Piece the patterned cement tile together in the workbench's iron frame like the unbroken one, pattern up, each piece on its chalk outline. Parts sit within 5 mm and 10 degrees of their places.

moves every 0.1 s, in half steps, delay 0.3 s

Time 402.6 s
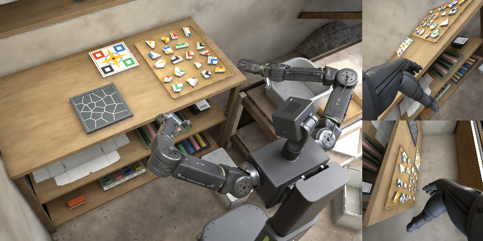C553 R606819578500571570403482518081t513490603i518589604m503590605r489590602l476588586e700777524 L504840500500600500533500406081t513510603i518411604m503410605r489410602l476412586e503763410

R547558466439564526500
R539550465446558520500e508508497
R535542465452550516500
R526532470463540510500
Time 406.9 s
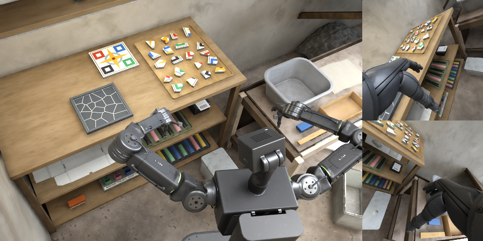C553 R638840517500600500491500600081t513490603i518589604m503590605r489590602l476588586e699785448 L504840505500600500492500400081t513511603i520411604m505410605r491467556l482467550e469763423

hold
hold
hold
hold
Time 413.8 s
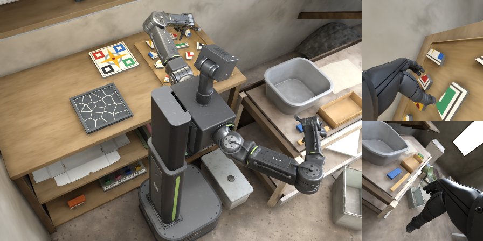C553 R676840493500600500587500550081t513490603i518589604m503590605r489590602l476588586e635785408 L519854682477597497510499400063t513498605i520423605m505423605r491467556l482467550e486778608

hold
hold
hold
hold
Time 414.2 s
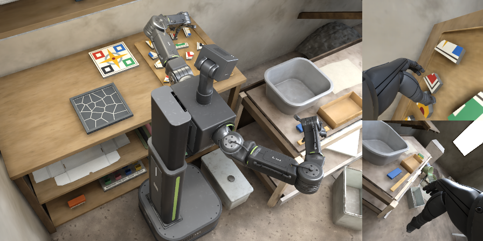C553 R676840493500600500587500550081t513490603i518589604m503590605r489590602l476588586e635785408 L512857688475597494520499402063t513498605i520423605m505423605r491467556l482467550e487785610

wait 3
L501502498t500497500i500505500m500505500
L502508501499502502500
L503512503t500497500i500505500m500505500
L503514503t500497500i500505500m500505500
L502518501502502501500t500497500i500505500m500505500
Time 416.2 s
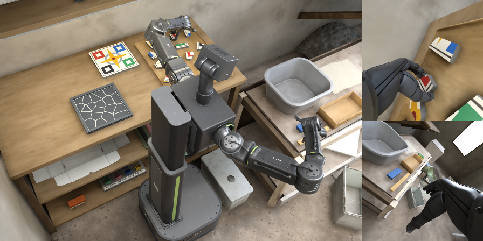C553 R676840493500600500587500550081t513490603i518589604m503590605r489590602l476588586e635785408 L513863689474596495519500402042t513491605i520440606m505433605r491467556l482467550e487792611

L499474497r500500498
L499462497r500500498l500500498
L499456497r500500498l500500498
L499456497
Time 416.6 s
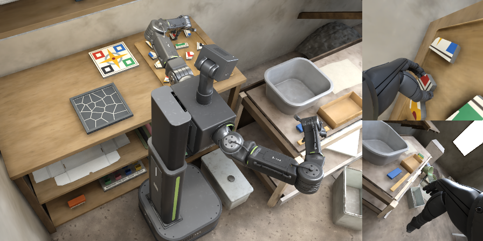C553 R676840493500600500587500550081t513490603i518589604m503590605r489590602l476588586e635785408 L513862689474596495519500402038t513488604i520439605m505434605r492467553l482467548e487791610

L499460497r500500498l500500498
L499470497
L499478497
Lr500499498l500499499
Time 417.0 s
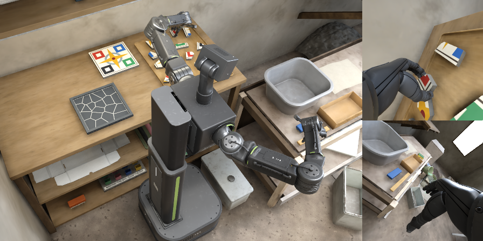C553 R676840493500600500587500550081t513490603i518589604m503590605r489590602l476588586e635785408 L513855689474596495519500402038t513488604i520440605m506434605r492467551l482467546e487786610

hold
hold
hold
Lr500499499l500499499 B495499502
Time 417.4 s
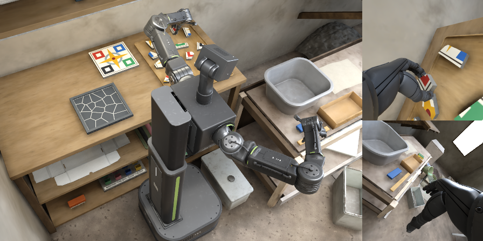C553 R676840493500600500587500550081t513490603i518589604m503590605r489590602l476588586e635785408 L513851689474596495519500402038t513488604i520440605m506434605r492467549l482467544e487784609

B486496506
B476493510
B467491514
Lr500499500 B458488518
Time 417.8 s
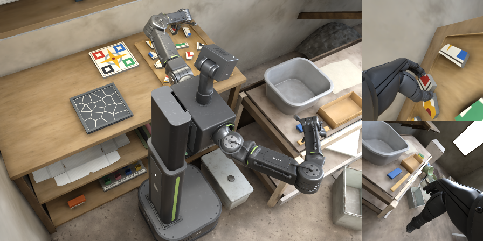C553 R676840493500600500586501550081t513490603i518589604m503590605r489590602l476588586e635785408 L511852688474596495519500402038t513488604i520440605m506434605r492465548l482466543e486783609

B451486521
B445484524
B441483526
B438481527
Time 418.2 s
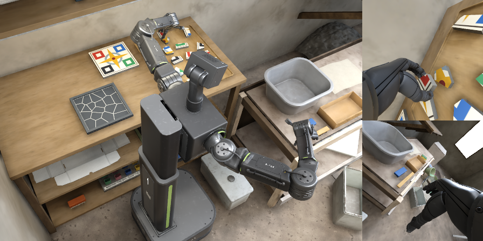C553 R663840487500600500584500554081t513490603i518589604m503590605r489590602l476588586e628785402 L490851675474596494524500403038t513488604i520440605m506434605r492465547l481465543e471783596

B436481527
B436481528
B437481528
B440482526
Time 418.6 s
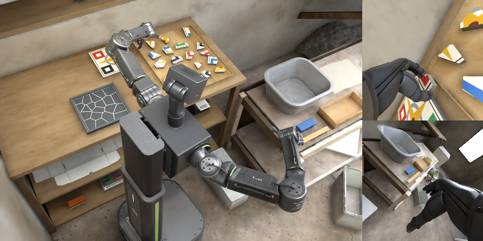C553 R644840478500600500579500561081t513490603i518589604m503590605r489590602l476588586e616785390 L456852651475596492532500405038t513488604i520440605m506434605r492464547l481465543e445783572

B444484524
B450486522
B457487519
B465490515
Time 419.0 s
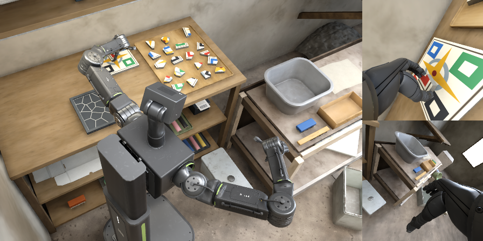C553 R625839466500600500574500567081t513490603i518589604m503590605r489590602l476588586e604785377 L424851623476596490539500408038t513488604i520440605m506434605r492464547l481465543e418784543

B473493511
B483495507
B493498503
hold
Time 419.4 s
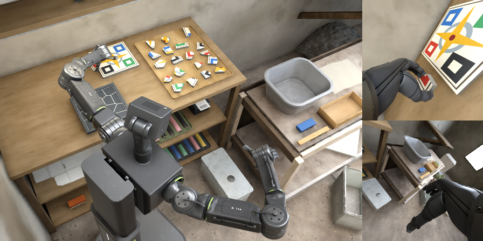C553 R613839458500600500570500571081t513490603i518589604m503590605r489590602l476588586e597785367 L404851604476596489544500410038t513488604i520440605m506434605r492464547l481465543e401784522

hold
hold
hold
hold
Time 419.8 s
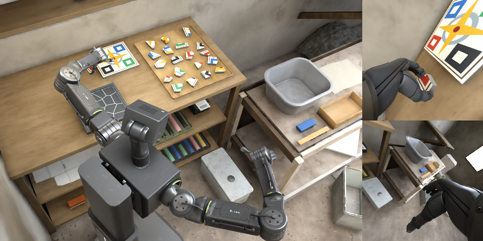C553 R612840457500600500570500572081t513490603i518589604m503590605r489590602l476588586e595785364 L401851601476596488545500411038t513488604i520440605m506434605r492464547l481465543e397784517

hold
hold
hold
hold
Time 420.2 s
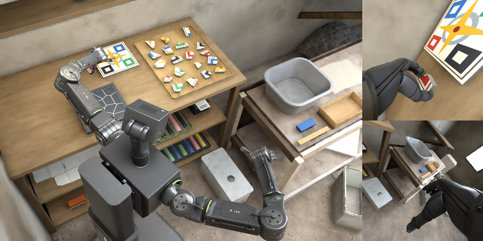C553 R611840456500600500570500572081t513490603i518589604m503590605r489590602l476588586e595785364 L401851601476596488545500411038t513488604i520440605m506434605r492464547l481465543e397783517

hold
L498496484500514500500
L494494469500532500500
L488492447500552500500
L484494430500566500500
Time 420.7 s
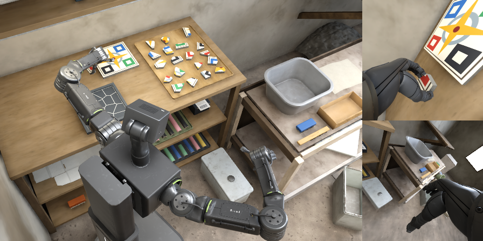C553 R611840457500600500570500572081t513490603i518589604m503590605r489590602l476588586e595785364 L401851601476596488545500411038t513488604i520440605m506434605r492464547l481465543e397784517

L481496418500576500500
L480498415498580499500
L480500415496580498500e513426455
L481500418498580499500e557418490
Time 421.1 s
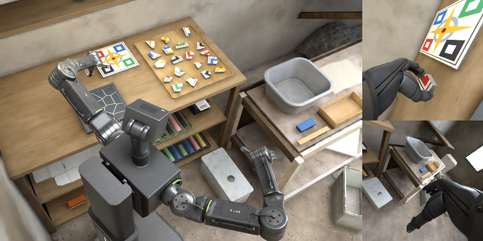C553 R611840457500600500570500572081t513490603i518589604m503590605r489590602l476588586e595785364 L399851594473596496518501402038t513488604i520440605m506434605r492464547l481465543e395770510

L481496422501580498500
L484498421501582498500
L485504418498582499500
L481510418497580501500
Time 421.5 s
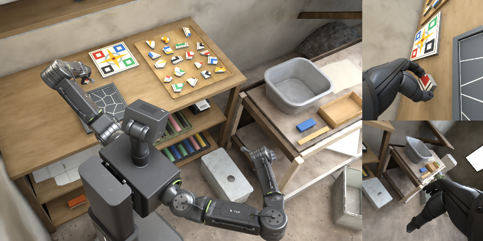C553 R611840456500600500570500572081t513490603i518589604m503590605r489590602l476588586e595785364 L395851579475596508469500405038t513488604i520440605m506434605r492464547l481465543e396757501

L480514424497574501500
L483518434498566499500
L489516450498554499500
L492514464498540499500
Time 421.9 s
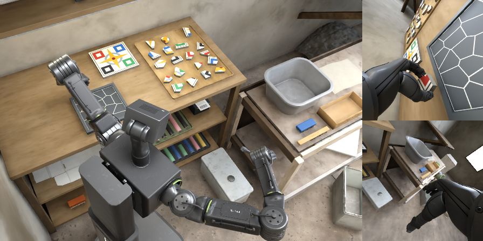C553 R612840457500600500570500572081t513490603i518589604m503590605r489590602l476588586e595785364 L393851566482596520427501432038t513488604i520440605m506434605r492464547l481465543e402751501

L495508481
L498504490497510501500
hold
hold
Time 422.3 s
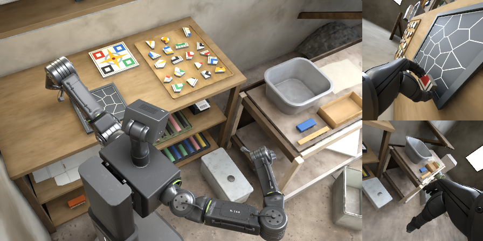C553 R611840457500600500570500572081t513490603i518589604m503590605r489590602l476588586e595785364 L391854556490596525408501461038t513488604i520440605m506434605r492464547l481465543e399754501

hold
hold
hold
hold
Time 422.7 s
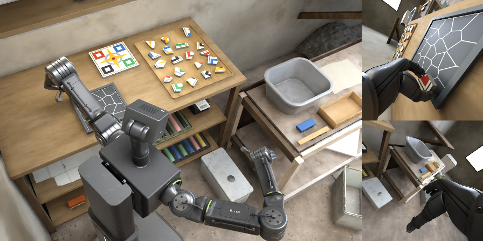C553 R612840457500600500570500572081t513490603i518589604m503590605r489590602l476588586e595785364 L391855555491597524406500465038t513488604i520440605m506434605r492464547l481465543e399755502

L500500500
hold
hold
L499498497
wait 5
L496502498504500500500
L494508498504502500500
L494514498
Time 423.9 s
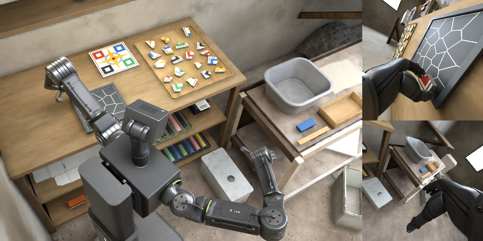C553 R611840457500600500570500572081t513490603i518589604m503590605r489590602l476588586e595785364 L390855555491597524406500465038t513488604i520440605m506434605r492464547l481465543e399755502

L496516498
L499518497
L499518497
L499514497
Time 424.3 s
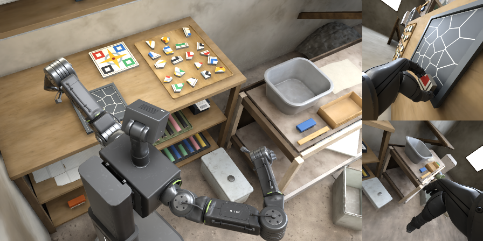C553 R611840457500600500570500572081t513490603i518589604m503590605r489590602l476588586e595785364 L390857555491596526406501466038t513488604i520440605m506434605r492464547l481465543e398757502

L499508497
hold
hold
Lt501492499i499505499m500504499
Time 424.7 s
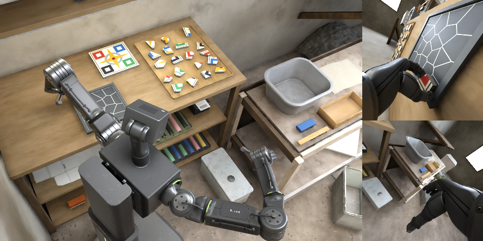C553 R611840457500600500570500572081t513490603i518589604m503590605r489590602l476588586e595785364 L390860555491596526406501466038t513488604i520440605m506434605r492464547l481465543e397759503

Lt501500500i500499500m500501500
Lt500501500m500499500
Lt500501500i500498500m500498500
Lt500502500i500498500m500498500
Lt501503500i500497500m500497500
Lt501507500i500491500m500495500r500500501l500501503
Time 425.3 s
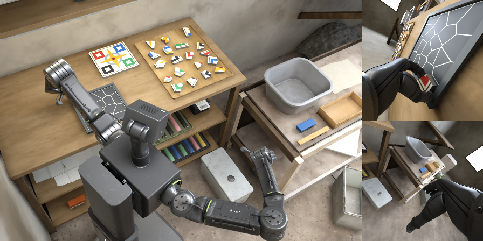C553 R612840457500600500570500572081t513490603i518589604m503590605r489590602l476588586e595785364 L390860555491596526406500466041t513489604i520438605m506433605r492464547l481465543e397759503

Lt501507500m500496500r500502505
Lt500506500l501501505
Lt500504500r500501503
Lt500501500r500500502l500500502
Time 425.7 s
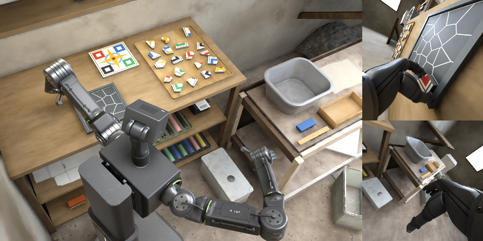C553 R612840457500600500570500572081t513490603i518589604m503590605r489590602l476588586e595785364 L390860555491596526406500466047t513492604i520434605m506430605r492464547l481465543e397759503

Lt500497500r500500502l500500501
Lr500501502l500500501
L501496498r500500502
L501492498t500497500l500500501
L499486497r500500501l500501501
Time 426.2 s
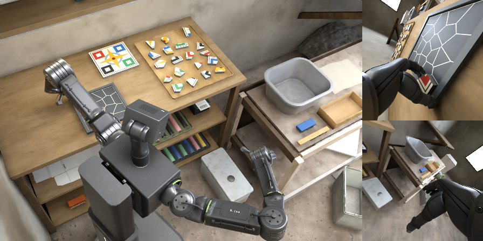C553 R611840457500600500570500572081t513490603i518589604m503590605r489590602l476588586e595785364 L390861555491596526406500466055t513496604i520428605m506428605r492466553l482466548e396759503

L499476497
L499468497e516478498
L501466498
L501468498
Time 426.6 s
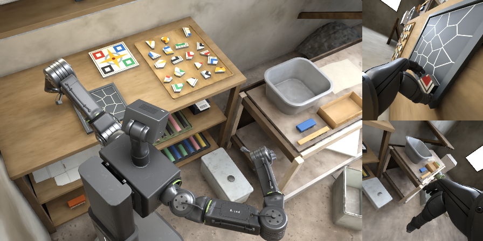C553 R611840457500600500570500572081t513490603i518589604m503590605r489590602l476588586e595785364 L390859555491596526406500466053t513493604i520428605m506428605r492466555l482467550e397758503

L501472498
L499480497
L499486497
hold
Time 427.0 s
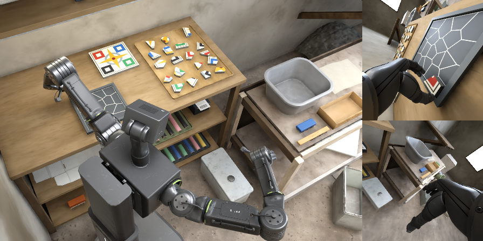C553 R612840457500600500570500572081t513490603i518589604m503590605r489590602l476588586e595785364 L390853555491596526406500466053t513493604i520428605m506428605r492467555l482467550e399755502

hold
hold
hold
B505501498
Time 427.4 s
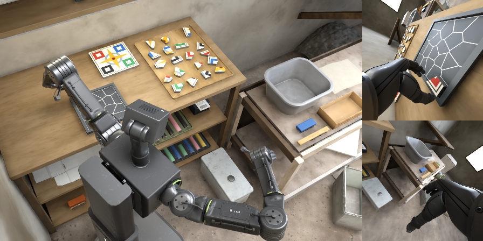C553 R612840457500600500570500572081t513490603i518589604m503590605r489590602l476588586e595785364 L390851555491596526406500466053t513493604i520428605m506428605r492467555l482467550e400753501

B512503495
B521506491
B530508488
B538510485
B545511482
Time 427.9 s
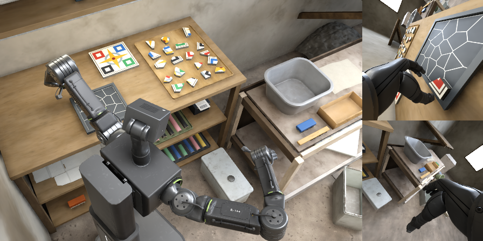C553 R613839457500600500571500571081t513490603i518589604m503590605r489590602l476588586e596785366 L392851559492596526406501467053t513493604i520428605m506428605r492467555l482467550e402753504

L502500501 B551513479
B555514478
B558515476
B561515475
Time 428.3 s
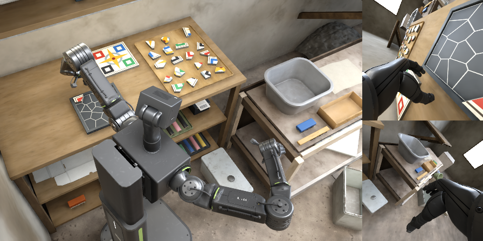C553 R625839467500600500574500567081t513490603i518589604m503590605r489590602l476588586e602785374 L409851579493596526404501472053t513493604i520428605m506428605r492467555l482467550e415753521

B562515475
B562515475
B560515475
B557514477
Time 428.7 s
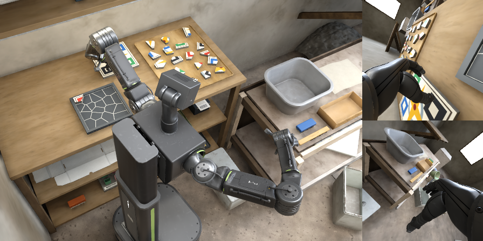C553 R643840478500600500579500562081t513490603i518589604m503590605r489590602l476588586e612785388 L436851606495596527402501479053t513493604i520428605m506428605r492467555l482467550e436753548

B553513479
B548512481
B541511483
B534509486
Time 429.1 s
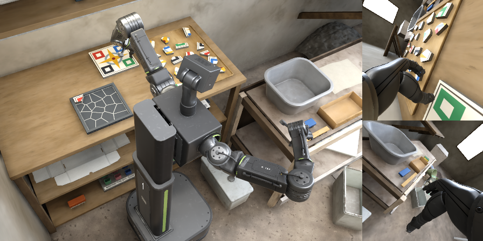C553 R661840489500600500583500556081t513490603i518589604m503590605r489590602l476588586e625785400 L465852631497596527401500486053t513493604i520428605m506428605r492467555l482467550e461753573

B526507489
B518505492
B509502496
hold
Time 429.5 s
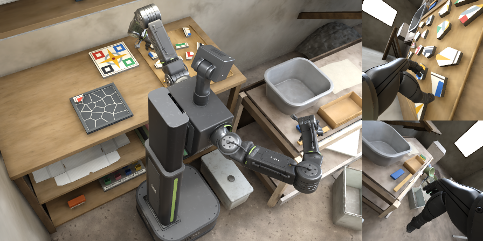C553 R674840495500600500586500552081t513490603i518589604m503590605r489590602l476588586e633785409 L484852647498596527400500491053t513493604i520428605m506428605r492467555l482467550e479753590

hold
hold
hold
L505500504m500501500
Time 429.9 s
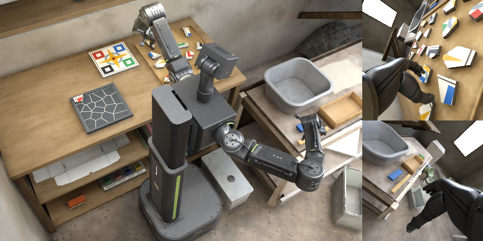C553 R676840495500600500586500551081t513490603i518589604m503590605r489590602l476588586e636785411 L488851649498596527400500492053t513493604i520428605m506428605r492467555l482467550e484753594

L515498515500496500500
L532498533500494500500
L553498560500490500500
L573498584500486500500
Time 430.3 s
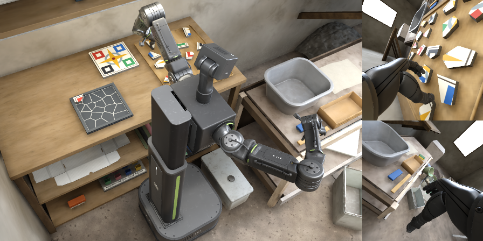C553 R676840496500600500586500551081t513490603i518589604m503590605r489590602l476588586e636785411 L489851650498596527400500492052t513493604i520428605m506428605r492467555l482467550e484753595

L583498595500482500500
L589498597500482500500
L589496597500482500500
L589498597503482499500e561542546
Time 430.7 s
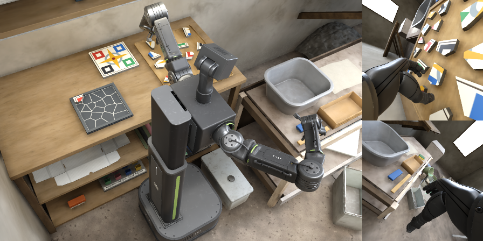C553 R676840495500600500586500551081t513490603i518589604m503590605r489590602l476588586e636785411 L499851662496597526401500485052t513493604i520428605m506428605r492467555l482467550e488755599

L586504598503482499500
L586512598503482499500
L579518590501482498500
L571522578501484498500
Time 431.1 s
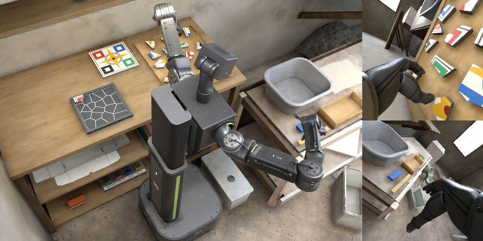C553 R676840496500600500586500551081t513490603i518589604m503590605r489590602l476588586e636785411 L515851680492597525403499474052t513493604i520428605m506428605r492467555l482467550e498762607

L555520560503488499500
L538516543503492499500
L520508524
L509502510
